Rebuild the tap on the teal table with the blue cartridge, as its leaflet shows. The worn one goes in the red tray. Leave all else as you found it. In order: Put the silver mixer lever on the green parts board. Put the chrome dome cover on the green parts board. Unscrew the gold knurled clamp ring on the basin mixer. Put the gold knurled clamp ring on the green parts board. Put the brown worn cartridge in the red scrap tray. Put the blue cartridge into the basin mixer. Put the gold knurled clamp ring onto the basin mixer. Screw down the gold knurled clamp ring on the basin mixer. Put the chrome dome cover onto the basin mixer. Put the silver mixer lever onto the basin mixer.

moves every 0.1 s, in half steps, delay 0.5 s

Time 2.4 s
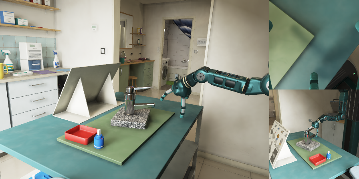C513 R560575494497585552593521471148t500416653i573542653m427542653e631530421

hold
R494486502t500506500i495497500m505497500
R487466506499500502500t500512500i490494500m510494500
R479440512495498504500t500511500i490494500m510494500
R471418516491498507500t500509500i491495500m509495500
R468406517490498507500t500506500i491495500m509495500
R466402518488498508500t500505500i491495500m509495500
R464402520486496510500t500505500i491495500m509495500
R464402520484496511500t500507500i491495500m509495500
R466400520484498511500t500508500i491495500m509495500
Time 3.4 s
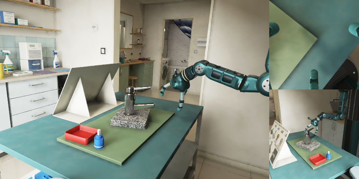C513 R556566496495587550593522472127t500428653i562536653m438536653e629530423

R466400520486498510500t500508500i490494500m510494500
R464402519486496510500t500508500i490494500m510494500
R464402519486498510500t500508500i490494500m510494500
R466404518488498510500t500508500i495497500m505497500
R468406517490498509500t500509500i496498500m504498500
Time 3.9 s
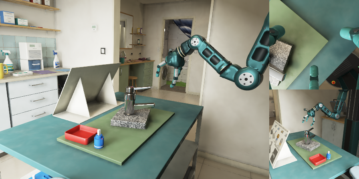C513 R546536501484592537592527471098t500439653i548528653m452528653e611526439

R473420516491498507500t500503499i498499499m502499499
R480440512495498504500t500510498i485492496m515492496
R487466506t500503500i499500500m501500500
R494486502t500504501
Rt500501501
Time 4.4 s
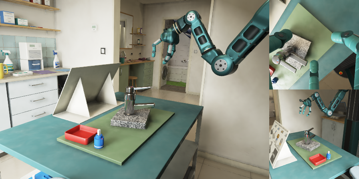C513 R536510506475593526590532470072t500452653i537521653m463521653e595514457

hold
hold
B501500505
B502500518
B503500536
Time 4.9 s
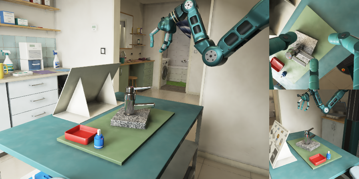C513 R533501507474594524589533470062t500458653i533519652m467519652e590508462

R497502497 B505500551
R495502495500500500500 B506500561
B507500566
B507500565
B506500558
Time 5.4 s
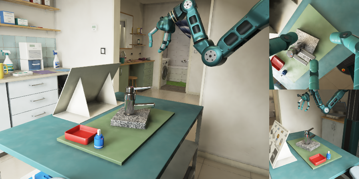C513 R528501502472593522591533474064t500459653i535520653m465520653e586508460

B505500547
B503500532
R504498502 B501500514
R504498504
hold
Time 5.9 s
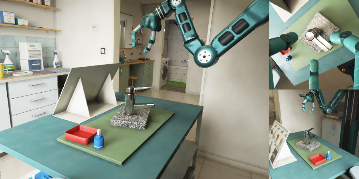C513 R505502474468593515594533496064t500459653i535520653m465520653e573508447

hold
hold
hold
hold
hold
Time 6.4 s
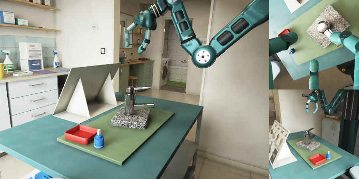C513 R502502466467593513594533502064t500459653i535520653m465520653e571508443

hold
hold
R500508500e500508500
R500522500e500522500
R500536500e500536500
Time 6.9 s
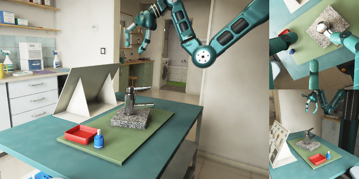C513 R502502467467593513594533501064t500459653i535520653m465520653e571508443

R500548500e504544498
R500552500e506546496
R500544500e502542498
R500540500e500540500
R500538500e498540500
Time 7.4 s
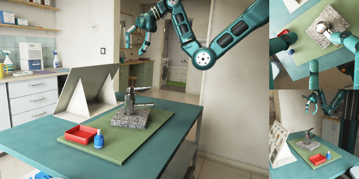C513 R502505467467593513594533501064t500459653i535520653m465520653e571510443

R500540500e498540500
R500540500e500540500
R500538500e498538500
R500526500e492532503
R500510500e492518503
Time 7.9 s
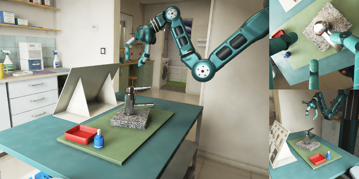C513 R502519467467593513594533501064t500459653i535520653m465520653e572525443

R500502500
hold
hold
hold
R500500500
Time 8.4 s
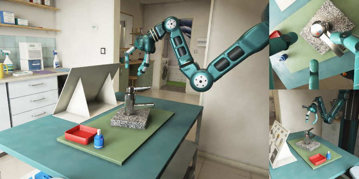C513 R502527467467593513594533501064t500459653i535520653m465520653e571533443

R500490500e500490500
R500474500e500474500
R500460500e500460500
R500456500e500456500
R500460500e502460498
R500474500e502472498
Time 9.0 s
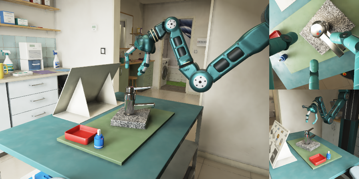C513 R502526467467593513594533501064t500459653i535520653m465520653e571532444

R500490500
hold
hold
hold
R496520502498500496500t500502500i499499500m501499500
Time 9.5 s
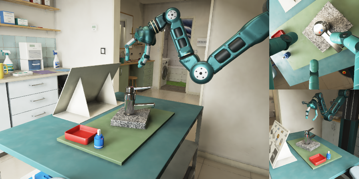C513 R502517467467593513594533501064t500459653i535520653m465520653e570523444

R490544505495500490500
R485568509491500479500t500509498i489494497m511494497
R479582515490502473500t500503500i498499500m502499500
R477590515488502469500t500509498i490494497m510494497
R479590513488500469500t500498501i503502501m497502501
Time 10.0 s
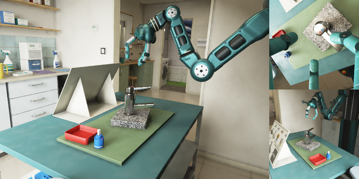C513 R502516467467594513594533501064t500459653i535520653m465520653e571522443

R485582509490500475500
R490568505493502485500t500501501i501500502m499500502
R496550504496502494500t500505500i497498501m503498501
R500532500500500498500
R502516500t500505500i495497500m505497500
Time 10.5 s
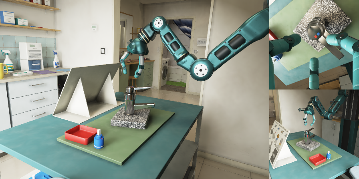C513 R498534469487599506599513498050t500466652i529517652m471517652e569521444

R500506500t500502500i495497500m505497500
Rt500499500i495497500m505497500
Rt500501500i499499500m501499500
R500500500t500513496i486492494m514492494
Rt500524490i474485485m526485485
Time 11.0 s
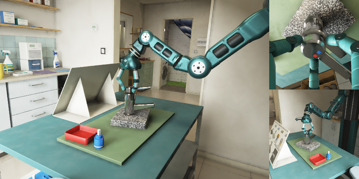C513 R496551471501600500600499498045t500469652i527515653m473516653e568520444

Rt500530485i465480476m535479476
R500494500
R500488500m534480477
R500484500
R500478500
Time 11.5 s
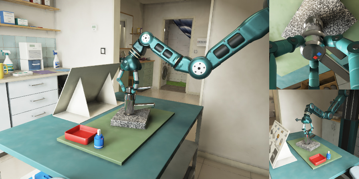C513 R496551471500600500600500498038t500472652i523513652m477514652e568520444

R502478500
R502484500
R500492500
Ri466480477m532481479
hold
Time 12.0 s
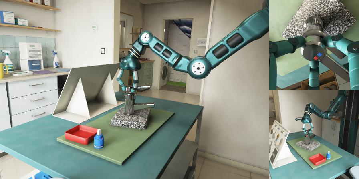C513 R496549471500600500600500498037t500473652i523513652m477513652e568519445

hold
hold
R510490505
R521486511502500502500
R543496521503500508500
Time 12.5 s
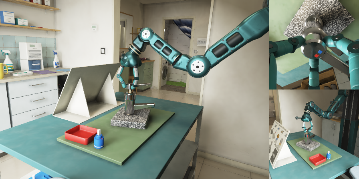C513 R496547471500600500600500498036t500472652i523514652m479512651e567518445

R564510530507500515500
R576522535513500523500i466479477m531482480
R576532537516500527500i466479477
R576540535518500525500i466479477
R576544537519500521500i466478477
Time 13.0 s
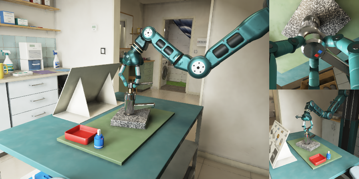C513 R499545472499600501600501498036t500472652i523514652m479512651e568519445

R576552537511500509500i466478477
R574556539500500494500i466478477
R566558536491500481500i466478476
R556560534484500473500i466478476
R550566531480500471500i466478476
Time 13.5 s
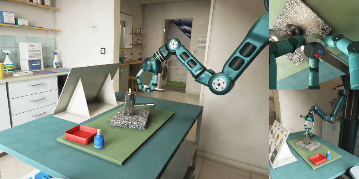C513 R520554483475596516597525500036t500472652i523514652m479512651e596538439

R544572527482502473500i466478476
R533572518487500481500i467478476
R519564511493500489500i467478476
R510548505496500496500i467477476
R504532500t500522490i474482484m524486486
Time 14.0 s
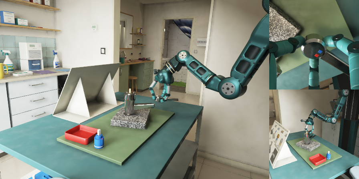C513 R536569492488599509599512499036t500472652i523514652m479512651e602539440

R500516498t500508497i490493496m509495496
Rt500499500i500500501m499500500
Rt500499500i501500500
Rt500499500i501501500m499501500
Rt500498500i501501499m498501500
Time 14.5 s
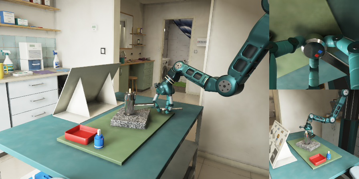C513 R543586495500600500600500498036t500472652i524514652m479512651e602538444

R500502500t500495500i505503500m494504500
Rt500493500i507504500m492505500
Ri508504500
Rt500498500i506504500
hold
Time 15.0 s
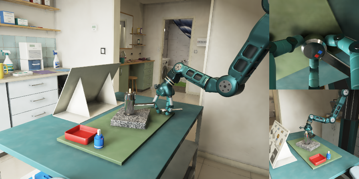C513 R543587495500600500600500498041t500470652i526515653m477514652e602538444

Ri501500500m501499500
Rt500507498i491495498m508495498
Rt500513496i483490495m516491495
Rt500516495i479488492m519489492
R500496500t500492502i507504502m491505502
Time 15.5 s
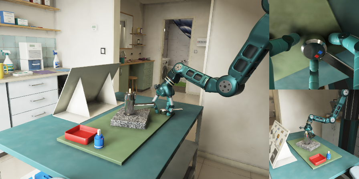C513 R543587495500600500600500498057t500463652i533519652m469518652e602538444

R498480500t500484503i514508503m483510504
R496458498502500502500t500483503i517510503m481511504
R485438489505498508500t500492501i509505501m491505501
R473426478509496515500t500500499i501501500m499500500
R462426469513496521500t500503499
R454432463514494525500
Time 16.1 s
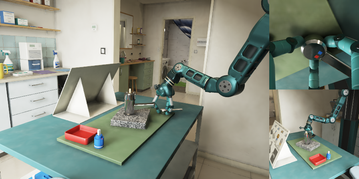C513 R543586495500600500600500498045t500467651i527515651m474515650e602538444

R447436458514494527500
R445438458512494525500
R441440458509492521500
R437442458505492514500
R433444455501492508500
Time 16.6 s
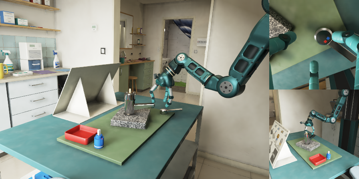C513 R536569491487599508599513501069t500457652i538522653m463522653e602539440

R433448455498494502500
R433452455498494500500
R437458460
R450474469500496500500
R463490480
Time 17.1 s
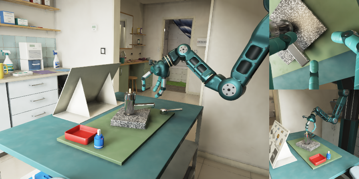C513 R522553480469594515595530509069t500458652i537521653m463521653e599539437

R481498491
R494500498500500502500
hold
hold
hold
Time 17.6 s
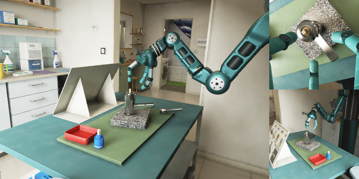C513 R504542469468594513594530514069t500458652i537521653m463521653e585533439

R494510504498500494500
R487522507495500488500
R479528509491500479500
R477532511490500473500
R477534511488500471500
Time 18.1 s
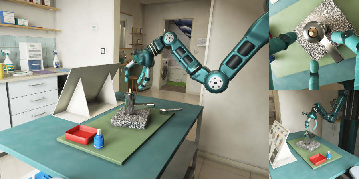C513 R502542468468594513594531514069t500458652i537521653m463521653e584533438

R482534507488500471500
R488536505491500477500
R492536503493500484500t500502500i497498499m503498499
R498532502t500505500i495497499m505497499
R500526500i496497500m505497500
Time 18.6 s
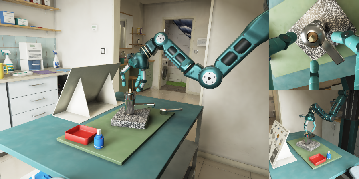C513 R499548470481598508598518512069t500458652i537521653m463521653e577528442

R502518500t500505500i496498500m504498500
Rt500505500i496498500m504498500
Ri496498500m504497500
Rt500499500i496498500m504498500
Ri496498500m499500500
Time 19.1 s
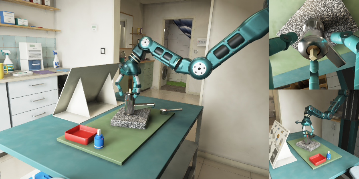C513 R496558471500600500599500512062t500461652i534520652m466520652e570521445

Rt500505499i495497499m506497498
R500498500t500516495i483490493m518489492
R498494500t500525491i473484486m530483486
R500490500t500527489i469482483m532481483
R500484500
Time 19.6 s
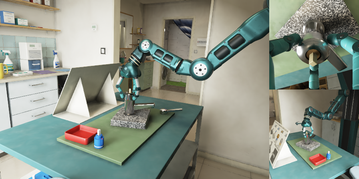C513 R496559471500600500599500512054t500463653i529517652m470518653e570521445

R500484500
R500484500
R500486500
R500492500
hold
hold
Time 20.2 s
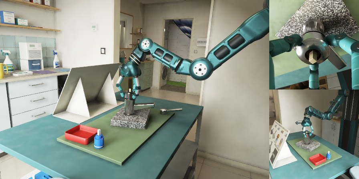C513 R496557471500600500599500512049t500466652i527516652m472516652e570521445

R500478500
R500458500
R503450508
R511458519502500502500
R524480536505500510500
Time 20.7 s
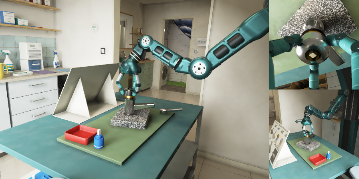C513 R496555471500600500599500512049t500466652i527516652m472516652e569520445

R533506550509500517500
R536526557513500523500
R536538559516500525500
R538546559518500525500
R538554561519500521500
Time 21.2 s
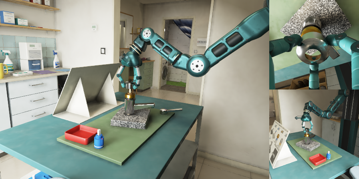C513 R497546473499600501599501512049t500466652i527516652m472516652e568518447

R538560563509500509500
R536564563500500494500m531483483
R528562560491500481500m531483483
R524558554484500473500m531483483
R523560550482500473500m531483483
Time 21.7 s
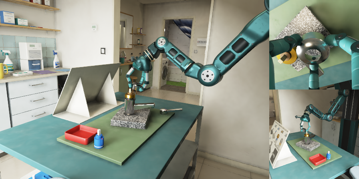C513 R506552488478597513597520513049t500466652i527516652m472516652e583529448

R523564548482500475500m531484484
R520562535485500483500m531484484
R515558523493500489500m531484484
R509546511m531484484
R502530502t500520493i476487489m525487489
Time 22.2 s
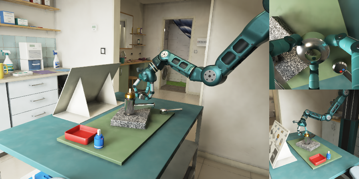C513 R515571505489599509599510513048t500466652i527516652m472516652e584525458

R500516498500500500500t500507498i491495497m509495497
Rt500499500i501500500m499500500
Rt500499500
Rt500499500i501501500m499501500
Rt500498500i501501500m499501500
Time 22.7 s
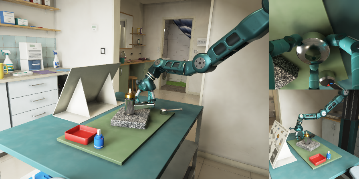C513 R520586512500600500599500512049t500466652i527516652m472516652e580516466

Rt500495500i506503500m495503500
Rt500494500i507504500m493504500
Rt500496500m495503500
Rt500499500
hold
hold
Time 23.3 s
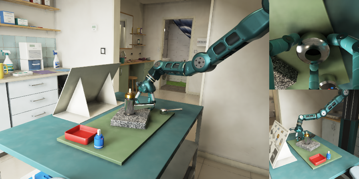C513 R519587512500600500599500512054t500463652i530517652m469518652e580516466

R500480500
R498458496502502502500
R493440484505504508500
R490430467509506517500t500502500i498499500m502499500
R487432455513508523500t500503500i496498500m504498500
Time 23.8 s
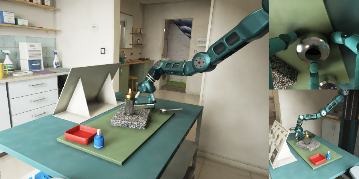C513 R519587512500600500599500512067t500458652i536521652m464521652e580516466

R484440445512510525500t500511498i486492497m514492497
R478446438512510527500t500502500i498499500m502499500
R476448436510510529500t500498501i502501501m498501501
R475448430506510526500
R473446426501512520500
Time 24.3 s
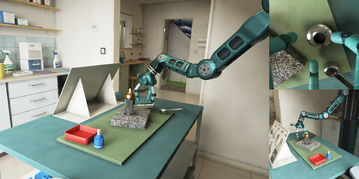C513 R517571507489599507599510508064t500459652i535520652m465520652e586526457

R469446424493512510500
R467446424492510503500
R469446428492508499500
R472448434494508500500
R479458449496506500500
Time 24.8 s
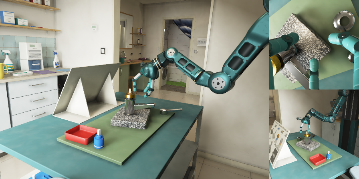C513 R510556489468593516594533500060t500461653i533519653m467519653e593535442

R486470463
R493482482
hold
R500500500
hold
